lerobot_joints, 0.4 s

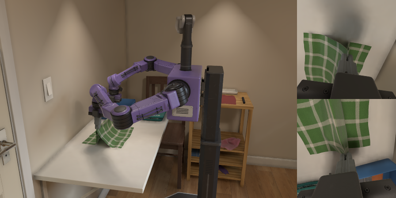R joints 101 30 72 95 -60 -89 -1, 525 -92 896, 8 0 -100, 100 1 8, 2. L joints 72 43 107 100 36 115 -74, 526 170 898, 8 0 -100, 100 1 8, 2. Torso joints 721. Base. Camera -71 1509 1526, 21 -93 -31, -98 -22 0
{"right_j1.pos": 100.5, "right_j2.pos": 30.3, "right_j3.pos": 72.2, "right_j4.pos": 95.1, "right_j5.pos": -59.6, "right_j6.pos": -89.4, "right_j7.pos": -0.8, "right_grip.pos": 3, "left_j1.pos": 71.9, "left_j2.pos": 43.1, "left_j3.pos": 107.2, "left_j4.pos": 100.2, "left_j5.pos": 36.0, "left_j6.pos": 115.3, "left_j7.pos": -73.7, "left_grip.pos": 3, "t1.pos": 721.1, "forward.pos": 0.0, "left.pos": 0.0, "turn_left.pos": 0.0}

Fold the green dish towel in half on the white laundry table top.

{"right_j1.pos": 104.0, "right_j2.pos": 25.7, "right_j3.pos": 74.0, "right_j4.pos": 84.7, "right_j5.pos": -54.7, "right_j6.pos": -92.9, "right_j7.pos": -5.5, "right_grip.pos": 0, "left_j1.pos": 79.2, "left_j2.pos": 39.6, "left_j3.pos": 106.8, "left_j4.pos": 91.3, "left_j5.pos": 37.3, "left_j6.pos": 116.8, "left_j7.pos": -79.5, "left_grip.pos": 0, "t1.pos": 721.1, "forward.pos": 0.0, "left.pos": 0.0, "turn_left.pos": 0.0}
